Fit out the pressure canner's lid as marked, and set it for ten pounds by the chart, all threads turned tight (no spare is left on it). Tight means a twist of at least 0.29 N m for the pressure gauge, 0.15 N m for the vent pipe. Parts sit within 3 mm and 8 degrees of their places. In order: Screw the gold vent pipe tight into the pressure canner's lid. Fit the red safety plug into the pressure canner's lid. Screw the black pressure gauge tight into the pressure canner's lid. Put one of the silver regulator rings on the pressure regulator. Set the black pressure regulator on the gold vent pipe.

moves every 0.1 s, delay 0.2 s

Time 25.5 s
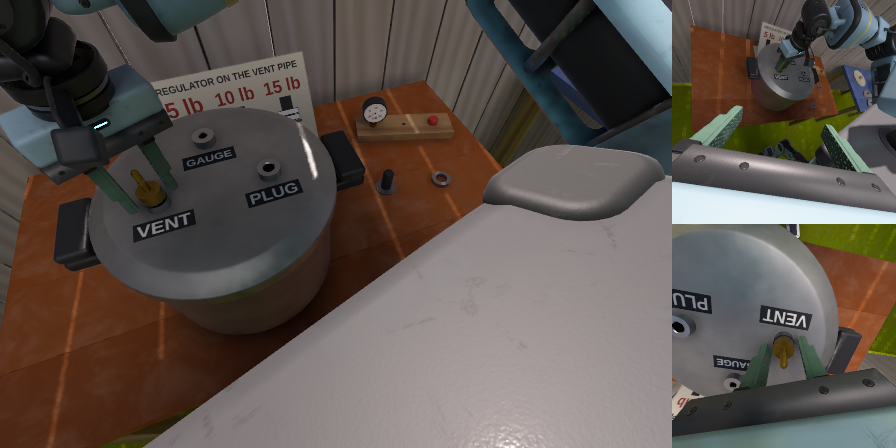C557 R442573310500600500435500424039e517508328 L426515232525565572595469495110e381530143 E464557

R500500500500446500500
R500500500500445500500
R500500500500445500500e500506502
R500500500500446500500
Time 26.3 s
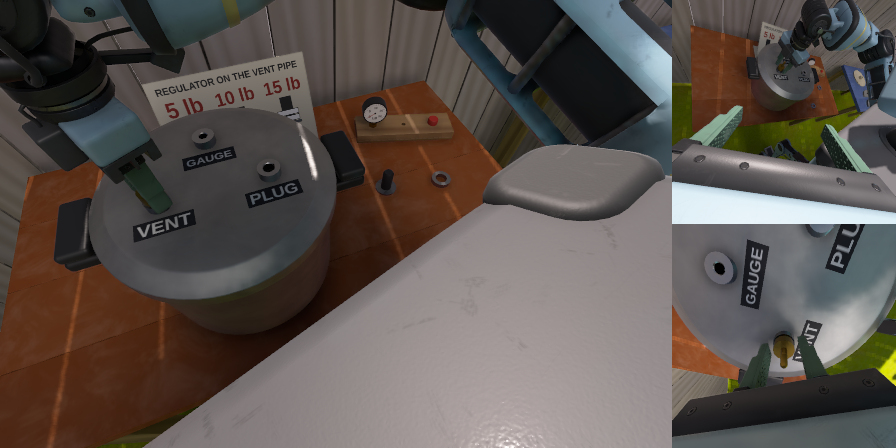C557 R442573310500600500581500441039e517515330 L426515232525565572595469495110e381530143 E464557

R500500500500446500500
R499500500500452500500
R500500500500462500500
R500500500500476500500
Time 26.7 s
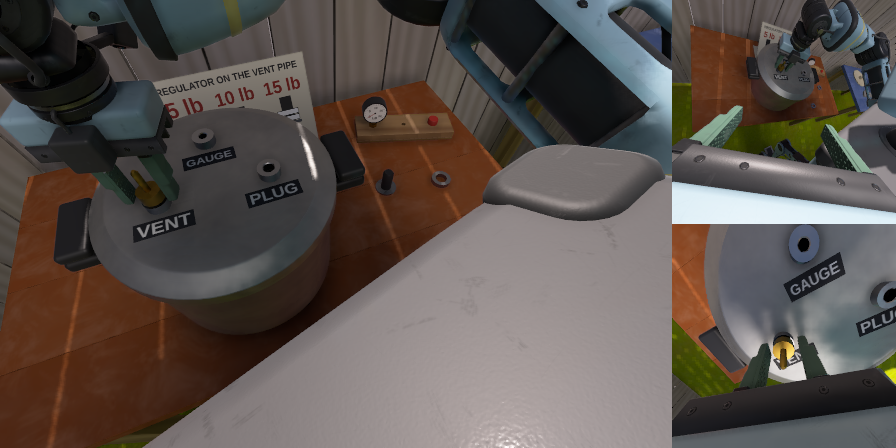C557 R442573310500600500598500520039e517519331 L426515232525565572595469495110e381530143 E464557

R500500500500490500500
hold
hold
R500500500500500500462
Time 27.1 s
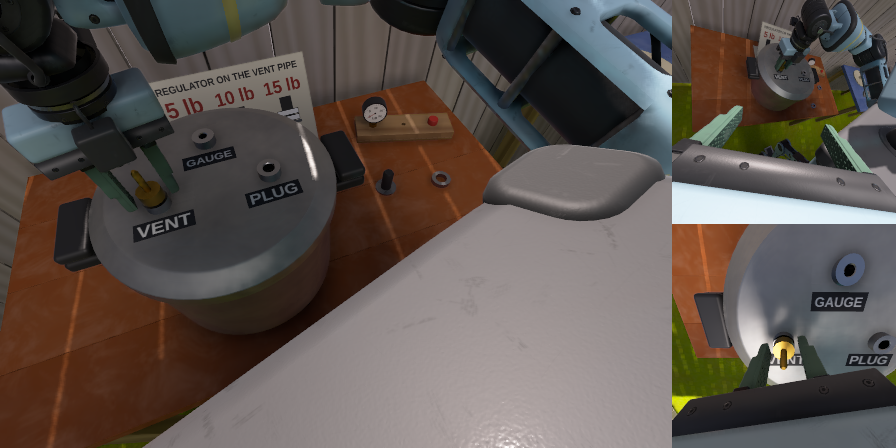C557 R442573310500600500583500556039e516520331 L426515232525565572595469495110e381530143 E464557

hold
hold
hold
R500500500500508500500
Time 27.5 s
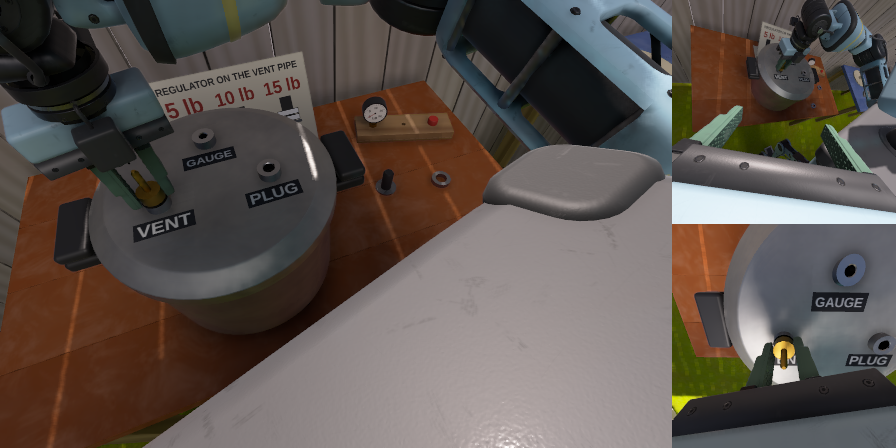C557 R442573310500600500583500556027e516520331 L426515232525565572595469495110e381530143 E464557

R500500500500521500500e501494499
R500501500500535500500
R500501500500547500500
R500501500500553500500
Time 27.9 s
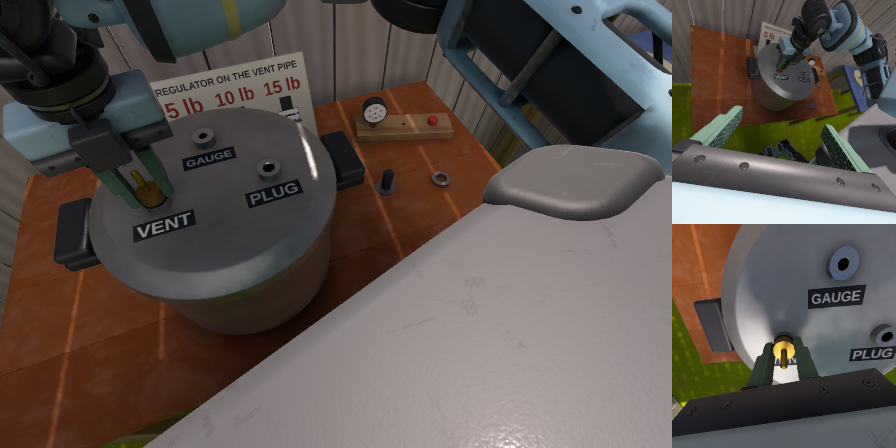C557 R442573310500600500590500543027e517519331 L426515232525565572595469495110e381530143 E464557

R500501500500555500500
R500501500500555500500e501491498
R500501500499555500500
R500501500499555500500
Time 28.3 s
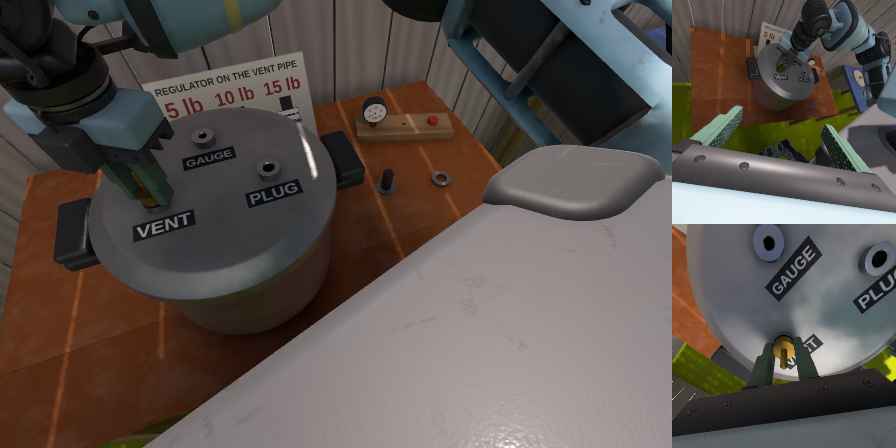C557 R442573310500600500595500469027e517517331 L426515232525565572595469495110e380530143 E464557

R500501500499555499500
R500501500499555500500e501490497
R500501500499556500500
R500500500499556500500
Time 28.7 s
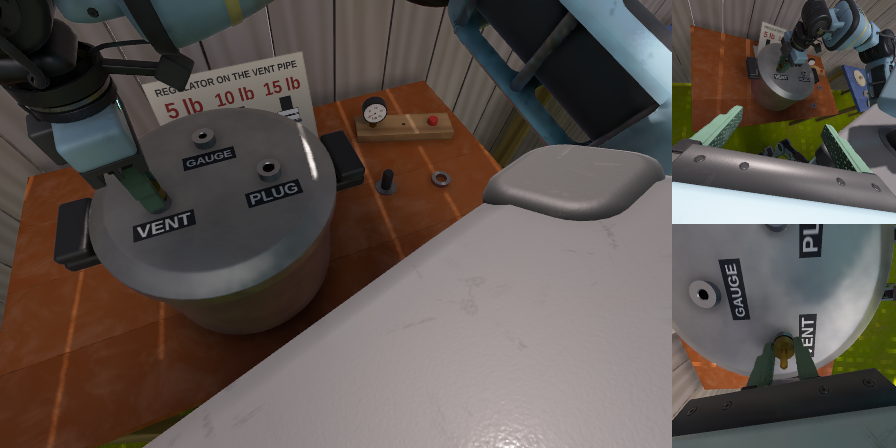C557 R442573310500600500541500409027e517514330 L426515232525565572595469495110e381530143 E464557

R500500500499555500500
R499500500499555500500
R499500500499555500500e499489495
R499500500499555500500
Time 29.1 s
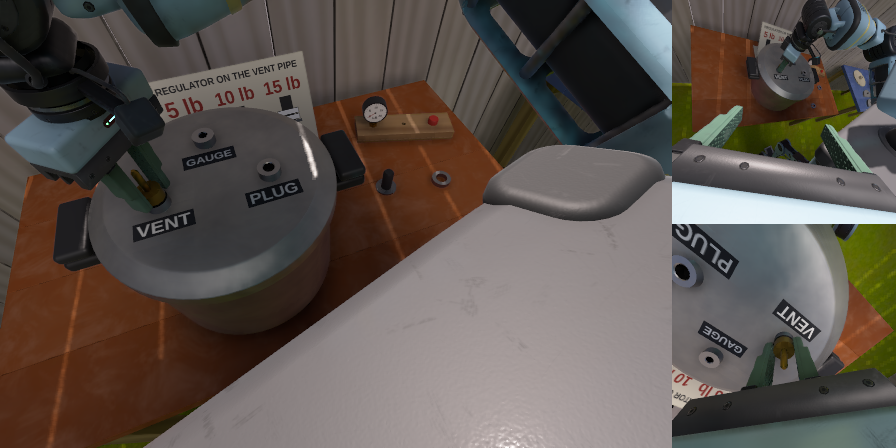C557 R442573310500600501460501408027e517509328 L426515232525565572595469495110e380530144 E464557

R499500500499555500500
R500500500499556501500
R499500500499556501500
R499500500499555501500e500487493
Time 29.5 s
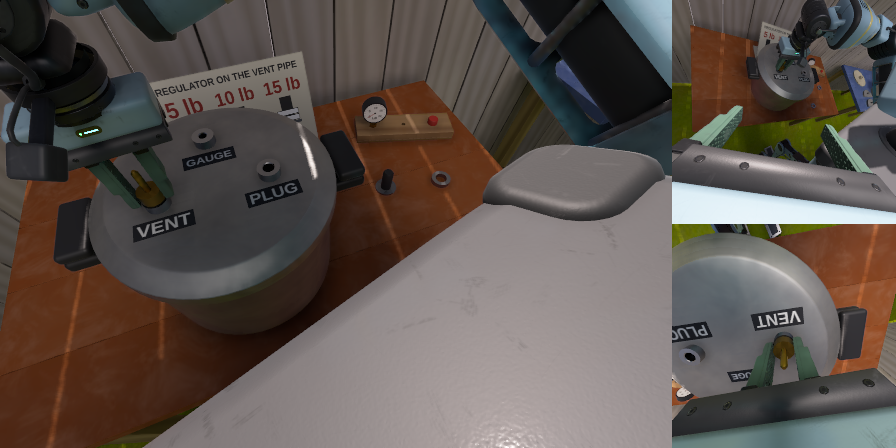C557 R442573310501600501405501468027e516505326 L426515232525565572595469495110e380530143 E464557

R499500500499555501500
R499500500499550501500
R499500500500541501500
R499500500500528500500
